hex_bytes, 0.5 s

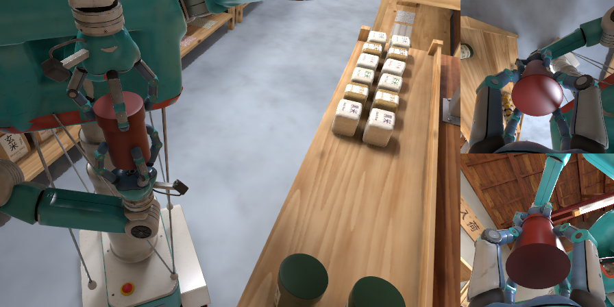R -166 379 438, 0 -100 1, -63 1 78, 60, tips 0 -39 123, 40 0 122, 0 35 122, -34 0 122. L -162 315 439, 0 100 -1, -94 0 -34, 69, tips 0 42 123, 42 0 123, 0 -40 123, -41 0 123. Camera 599, 2 68 73, 100 -3 0

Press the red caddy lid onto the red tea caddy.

800800800800800800A3580080080080C7F380B7CD80B80A80C7F37F17FE7FF87A8008008009248008008008008008008007F0803800800800
